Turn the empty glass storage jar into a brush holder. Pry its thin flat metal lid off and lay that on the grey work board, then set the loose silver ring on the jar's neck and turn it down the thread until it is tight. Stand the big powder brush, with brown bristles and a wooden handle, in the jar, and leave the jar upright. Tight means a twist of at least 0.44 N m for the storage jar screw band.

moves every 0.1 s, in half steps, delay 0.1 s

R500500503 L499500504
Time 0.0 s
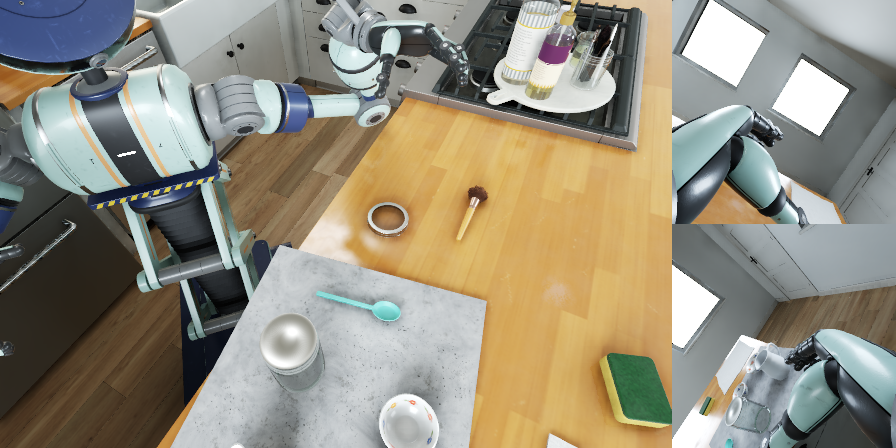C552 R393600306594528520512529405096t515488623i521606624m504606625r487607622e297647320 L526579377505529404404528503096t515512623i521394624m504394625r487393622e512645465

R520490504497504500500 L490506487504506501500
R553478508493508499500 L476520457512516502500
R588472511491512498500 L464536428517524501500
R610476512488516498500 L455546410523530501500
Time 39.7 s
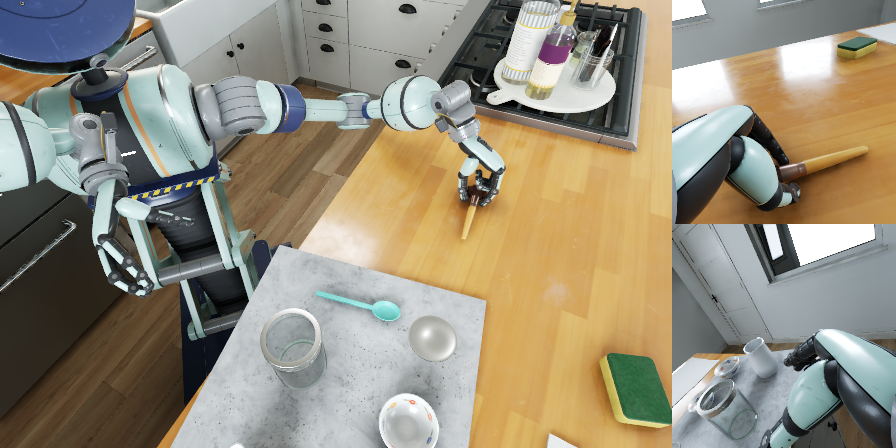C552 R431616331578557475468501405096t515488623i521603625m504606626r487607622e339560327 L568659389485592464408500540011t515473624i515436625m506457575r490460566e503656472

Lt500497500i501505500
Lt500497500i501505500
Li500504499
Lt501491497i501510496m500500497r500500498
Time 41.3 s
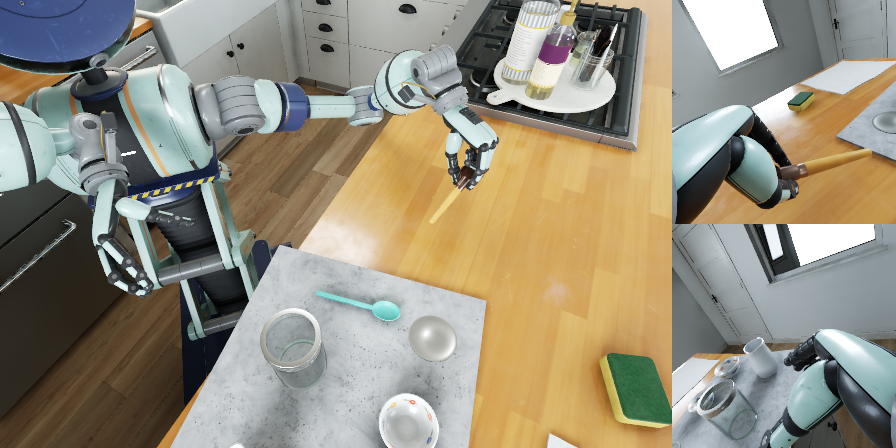C552 R431616331578557474468501405096t515488623i521603625m504606626r487607622e339560327 L552631375500594466433525570005t515469624i516442625m507456565r490459558e510648467

L435426440496546465500e538446467
L434430439496548465500
L432438441497548463500
L432442441497546463500
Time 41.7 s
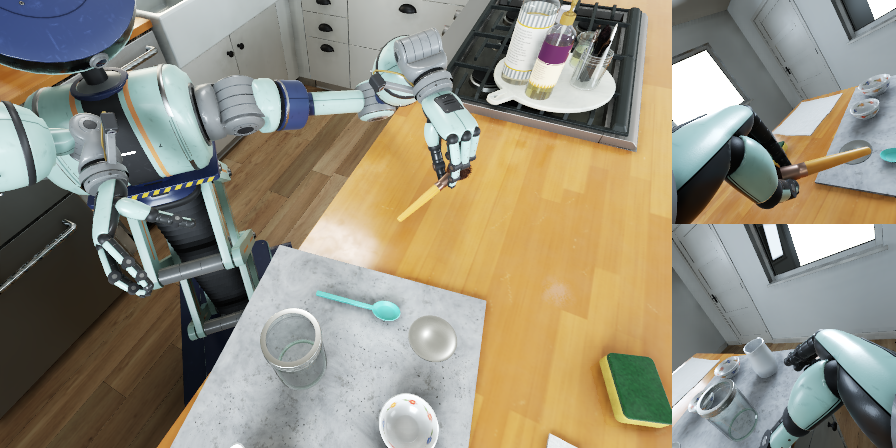C552 R431616331578557474468501405096t515488623i521603625m504606626r487607622e339560327 L541617364511592463465539585006t515469624i516442625m507455563r490458556e517640461

L432450438496546465500
L429456435496546465500
L426464433496546465500
L423470430496548465500
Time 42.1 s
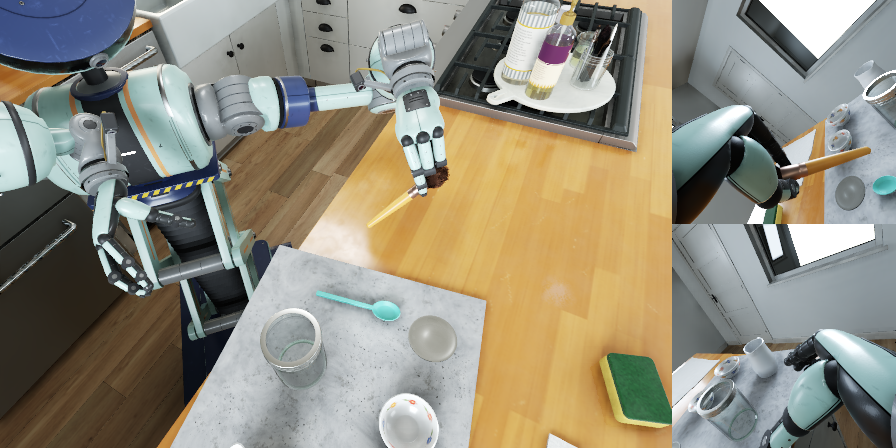C552 R431616331578557474468501405096t515488623i521604625m504606626r487607622e339560327 L524604348522586454513544589006t516469624i516442625m507455563r490458556e523628454

L421478429496548465500
L420484425497546463500
L418494423497546463500
L418500423496546465500
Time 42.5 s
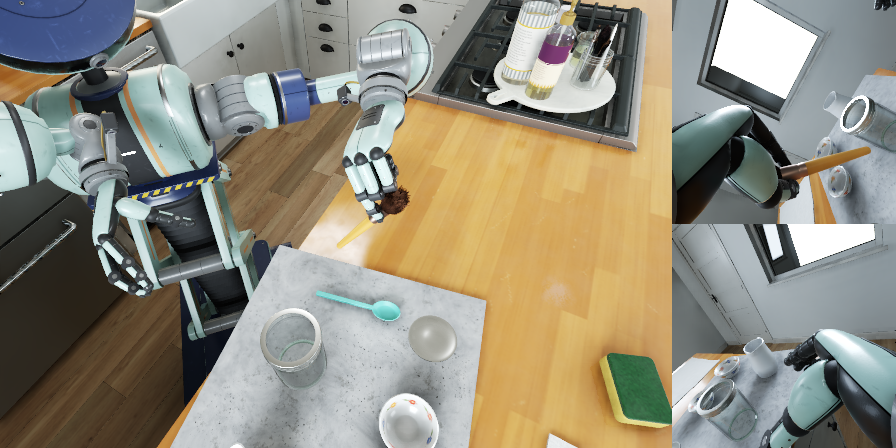C552 R431616331578557474468501405096t515488623i521604625m504606626r487607622e339560327 L507599331527578444554536576006t516469624i516442625m507455563r490458556e526613445

L418504423496546465500e500416419
L419506422496546465500
L421508426497546466500
L429504432497542469500
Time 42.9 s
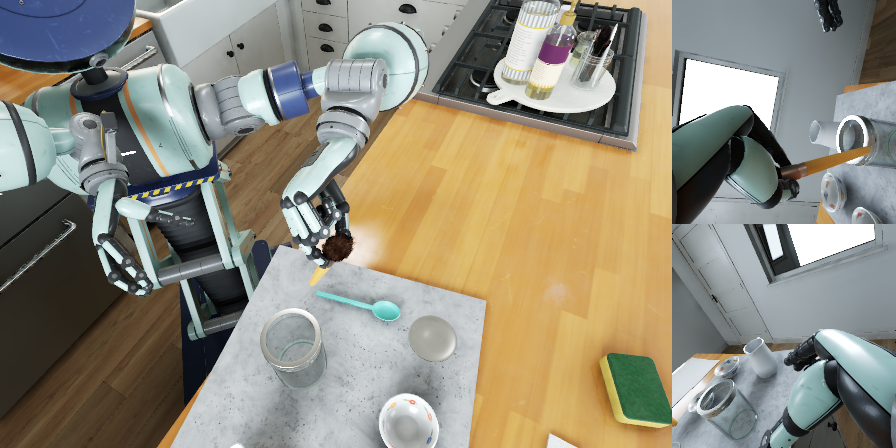C552 R431616331578557474468501405096t515488623i521604625m504606626r487607622e339560327 L489600314525570433584518551006t516469624i516442625m507455563r490458556e526596431

L441502445496534473500
L455502460495524481500
L476502482498514490500
L491498498
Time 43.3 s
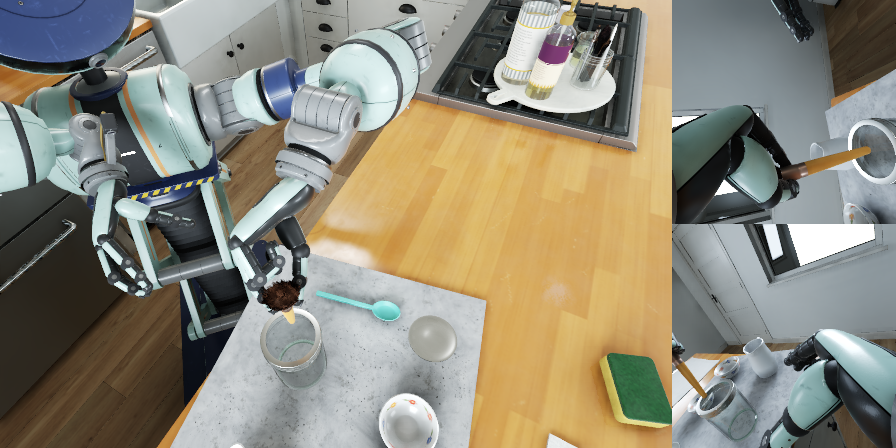C552 R430616331578557474468501405096t515488623i521604625m504606626r487607622e339560327 L476601300521564426596501528006t516469624i516442625m507455563r490458556e523586417

hold
hold
hold
hold
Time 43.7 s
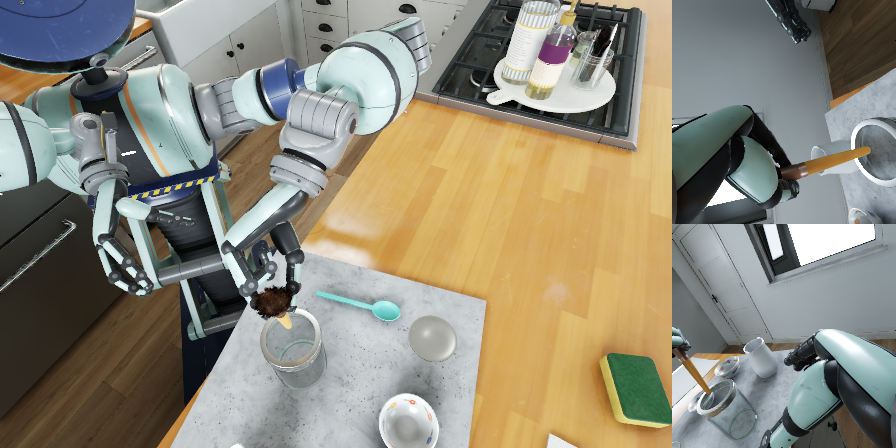C552 R431616331578557475468501405096t515488623i521604625m504606626r487607622e339560327 L475601300520564426597500526006t516469624i516442625m507455563r490458556e522585415

L502518504496496502500
L505540504495494503500
L503560505
L499574504499498502500e507528485
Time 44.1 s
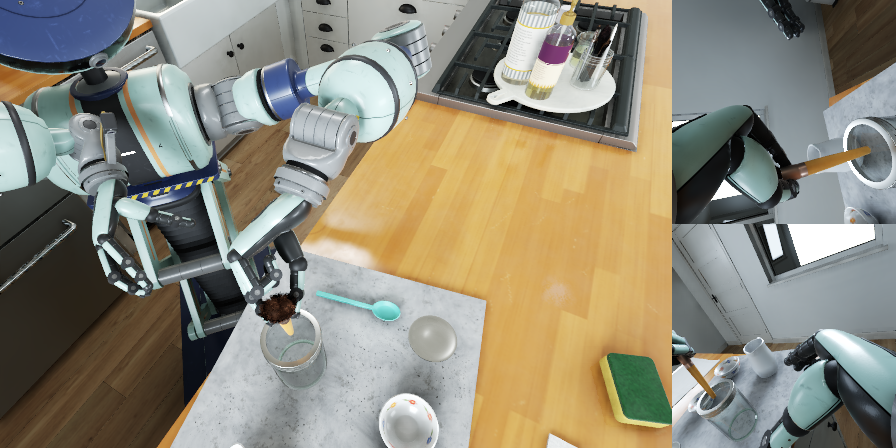C552 R431616331578557475468501405096t515488623i521604625m504606626r487607622e339560327 L476607300521562425596502528006t516469624i516442625m507455563r490458556e523587417

L496582505e504524480
L495580503e501510483
L496566505e498502480
L498550506
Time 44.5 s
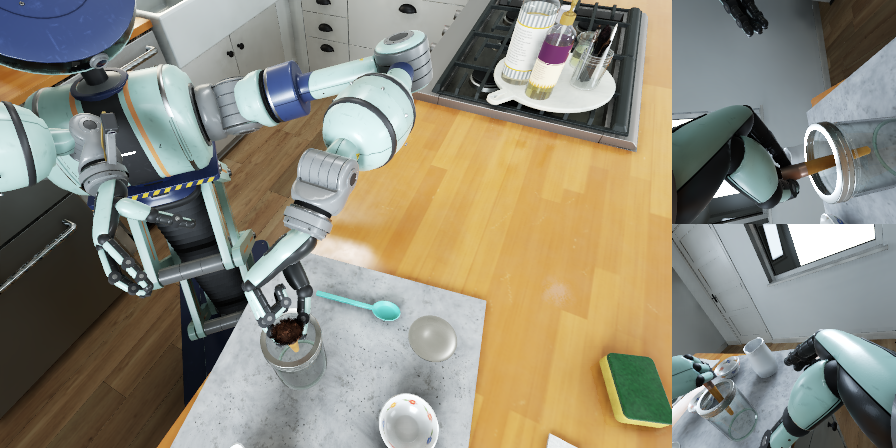C552 R431616331578557475468501405096t515488623i521604625m504606626r487607622e339560327 L476624300520562425596503528006t516469624i516442625m507455563r490458556e525592418

L496534505
L497524503
L497516503
L497512503
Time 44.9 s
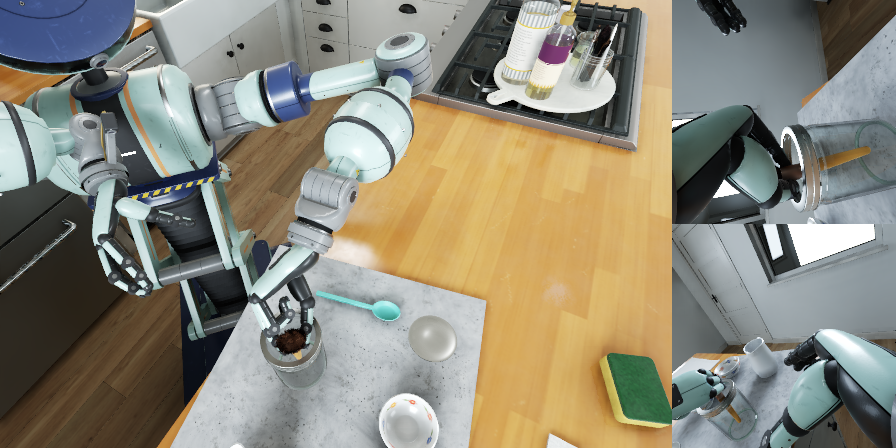C552 R431616331578557475468501405096t515488623i521604625m504606626r487607622e339560327 L476631300520562424596503528006t516469624i516442625m507455563r490458556e525594418

L496506505
hold
hold
L499498504
hold
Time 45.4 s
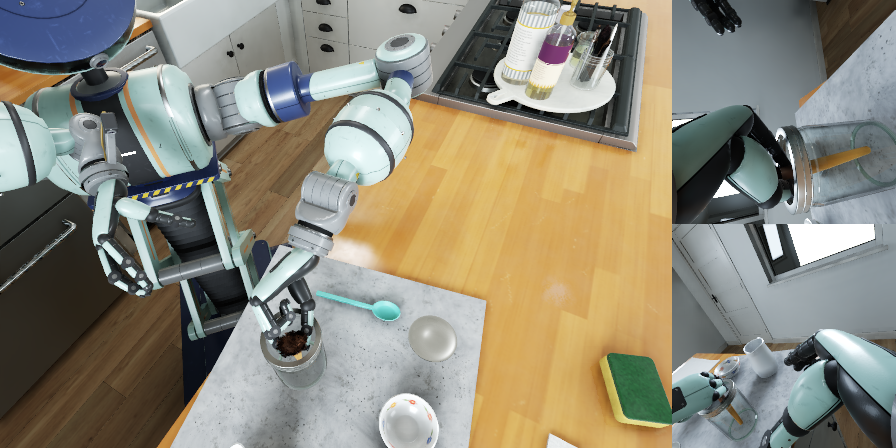C552 R431616331578557475468501405096t515488623i521604625m504606626r487607622e339560327 L476633300520562424596503528006t516469624i516442625m507455563r490458556e525594418

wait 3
L496498505
hold
hold
L495498503500498500500t502487496i501511496r500499500e494484476
L495498503500496500500t501496499i501504499r500499500
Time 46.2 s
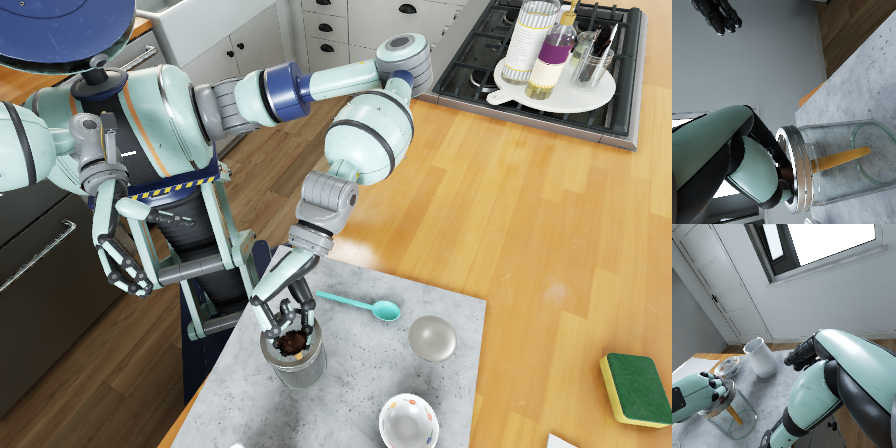C552 R431616331578557475468501405096t515488623i521604625m504606626r487607622e339560327 L476633300521562425596503529006t516469624i516442625m507455563r490458556e525594418

L496498505500500500500t500501500i500499500r500501500
Lr500501500
L499500504500502500500t500501500
Lt500501500i500499500
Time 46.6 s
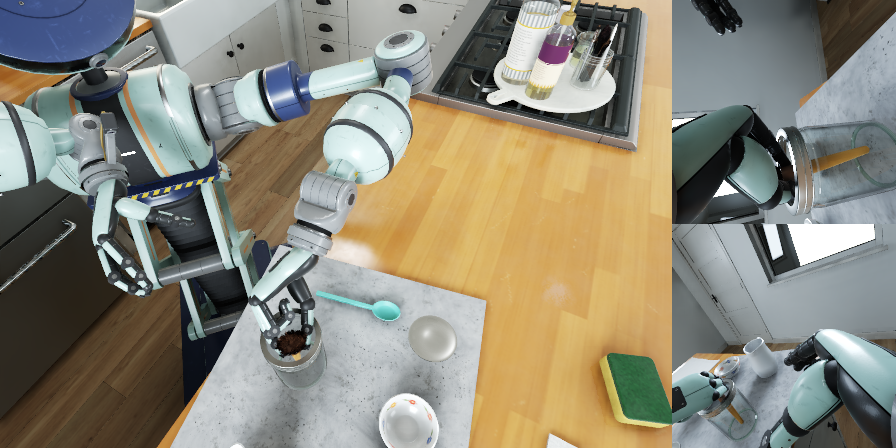C552 R430616331578557475468501405096t515488623i521604625m504606626r487607622e339560327 L475633300521562425596503529008t516471624i516440626m507455563r490458556e525593418

Lt500503500i500497500
Lt500501500i500498500m500500501r500500501
L497494510t500504500i500495500m500500502r500500502
L494488516t500507500i499491500m500501505r500501505
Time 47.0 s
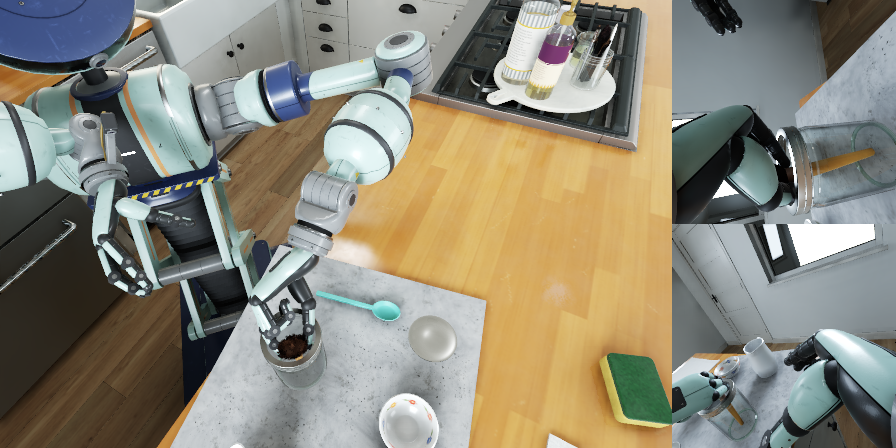C552 R430616331578557475468501405096t515488623i521604625m504606626r487607622e339560327 L475633300520562425596503528012t516473624i516437625m507455564r490458556e525593418

L493484520t500510500i499488500m500500504r500501505
L491482524t500511500i499488500m500500506r500501506
L490476528t499512500i499488500m500500506r500501505
L489466535i500491500r500501504
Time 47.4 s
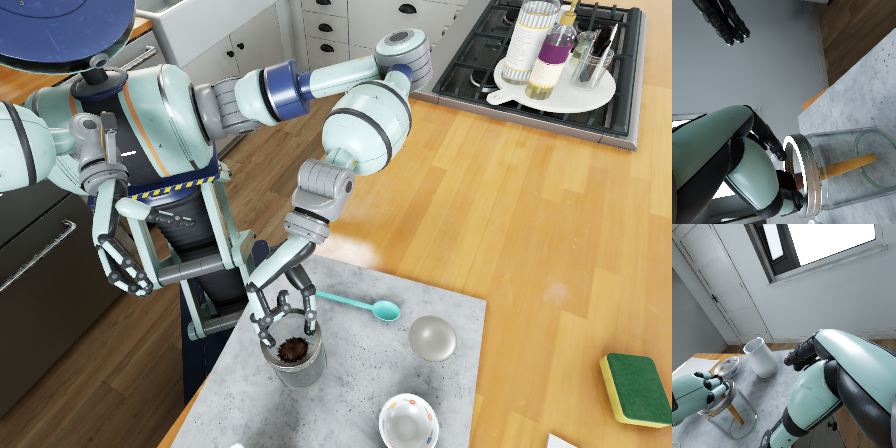C552 R431616331578557475468501405096t515488623i521604625m504606626r487607622e339560327 L474629304521562424596503528029t515484624i515424626m507456570r490459562e525593421

L484444550t500504500
L480428564i500498500m500500501
L479422569r500500501
L480426564
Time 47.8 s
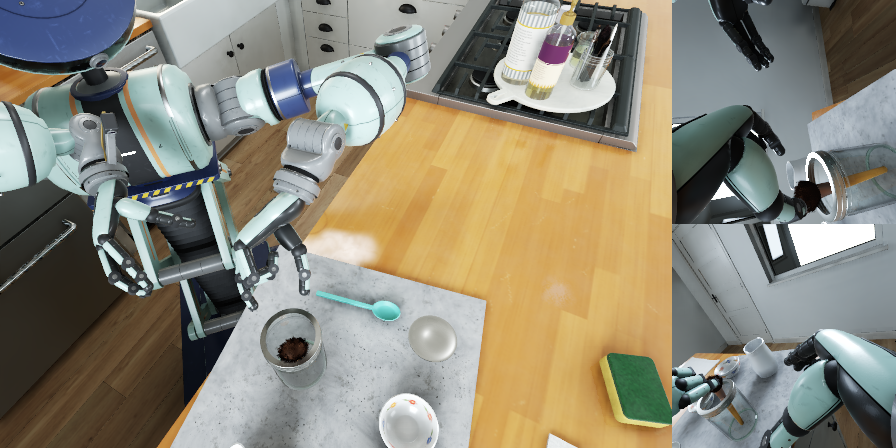C552 R431616331578557475469501405096t515488623i521604625m504606626r487607622e339560327 L472617315521562424596503529038t515490624i515417626m507456574r490460565e526594428

L485438552
L489454538
L493474520
L497492510
